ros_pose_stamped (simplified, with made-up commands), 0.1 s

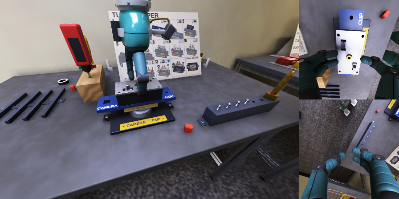R 331 -331 275, 0 -1 -100, 72 69 -1, 16, tips 0 -17 145, 12 16 147, -12 16 146. L 429 30 98, 0 2 -100, -97 -26 -1, 49, tips 0 34 131, 12 -32 132, -12 -32 132. Base. Head 0 38. Camera 194 0 232, 79 0 -61, 0 -100 0
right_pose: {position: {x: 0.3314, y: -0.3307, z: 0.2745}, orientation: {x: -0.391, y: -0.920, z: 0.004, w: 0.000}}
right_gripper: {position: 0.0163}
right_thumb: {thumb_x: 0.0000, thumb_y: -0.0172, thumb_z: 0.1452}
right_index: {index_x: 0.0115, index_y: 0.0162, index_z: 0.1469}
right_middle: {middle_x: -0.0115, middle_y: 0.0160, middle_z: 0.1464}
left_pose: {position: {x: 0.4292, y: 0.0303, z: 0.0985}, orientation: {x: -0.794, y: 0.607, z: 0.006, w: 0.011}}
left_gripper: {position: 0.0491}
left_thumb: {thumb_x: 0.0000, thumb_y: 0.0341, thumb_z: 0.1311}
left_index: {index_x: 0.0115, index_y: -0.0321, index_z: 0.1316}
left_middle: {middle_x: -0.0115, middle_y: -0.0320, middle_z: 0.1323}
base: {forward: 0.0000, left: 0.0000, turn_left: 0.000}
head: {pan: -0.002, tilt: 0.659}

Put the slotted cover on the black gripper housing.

right_pose: {position: {x: 0.3316, y: -0.3307, z: 0.2744}, orientation: {x: -0.391, y: -0.920, z: 0.004, w: 0.001}}
right_gripper: {position: 0.0166}
right_thumb: {thumb_x: 0.0000, thumb_y: -0.0173, thumb_z: 0.1452}
right_index: {index_x: 0.0115, index_y: 0.0161, index_z: 0.1469}
right_middle: {middle_x: -0.0115, middle_y: 0.0161, middle_z: 0.1463}
left_pose: {position: {x: 0.4302, y: 0.0292, z: 0.0975}, orientation: {x: -0.792, y: 0.611, z: 0.006, w: 0.011}}
left_gripper: {position: 0.0341}
left_thumb: {thumb_x: 0.0000, thumb_y: 0.0216, thumb_z: 0.1258}
left_index: {index_x: 0.0115, index_y: -0.0206, index_z: 0.1274}
left_middle: {middle_x: -0.0115, middle_y: -0.0236, middle_z: 0.1304}
base: {forward: 0.0002, left: -0.0002, turn_left: 0.000}
